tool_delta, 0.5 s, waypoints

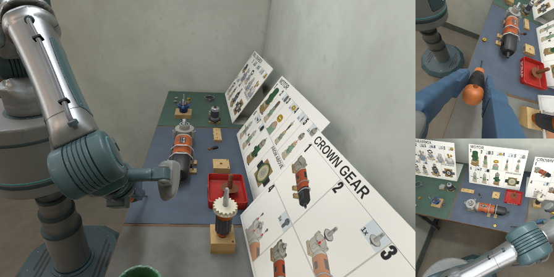R -144 395 450, 4 76 65, 100 -7 2, 31. Base. Camera 513, 2 48 88, 100 -4 0

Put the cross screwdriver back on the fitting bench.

R444496520501499500490 B500499500
